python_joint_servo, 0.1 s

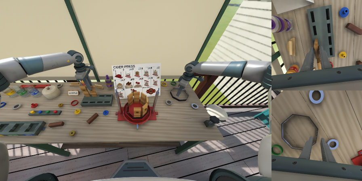R joints 96 48 -118 87 96 -67 -12, 650 -383 81, 0 0 -100, -75 66 0, 28. L joints 94 47 -104 85 -86 79 -54, 675 359 146, 0 0 -100, -100 1 0, 19. Torso joints 738. Base. Head -1 46. Camera 137 -2 664, 69 -1 -72, -2 -100 0
right.servo_j([1.683, 0.845, -2.064, 1.521, 1.671, -1.164, -0.212])
right.gripper.move(0.028)
left.servo_j([1.642, 0.820, -1.816, 1.475, -1.506, 1.380, -0.936])
left.gripper.move(0.019)
torso.move(0.738)
base.move(0.000, 0.000, 0.000)
head.move(-0.019, 0.804)

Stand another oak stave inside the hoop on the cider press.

left.servo_j([1.642, 0.819, -1.816, 1.474, -1.505, 1.381, -0.937])
left.gripper.move(0.000)
